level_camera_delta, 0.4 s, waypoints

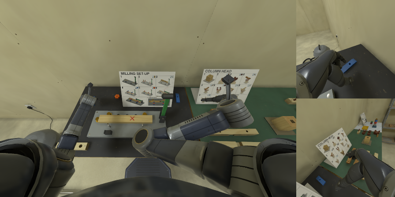R 340 413 295, -11 77 63, 98 0 17, 96, tips 15 -12 123, 21 106 124, 4 106 125, -13 107 122, -28 104 102. L -447 650 462, 7 84 54, 99 -1 -12, 36, tips 15 -12 124, 15 -82 125, 6 -43 75, -10 -40 66, -21 -39 60. Base. Head 0 54. Camera 715, 0 81 58, 100 0 0

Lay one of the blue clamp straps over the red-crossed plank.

R500500500 L450545532500457501501t500501500i500500500m500500500r500500500l500500501 B500500500
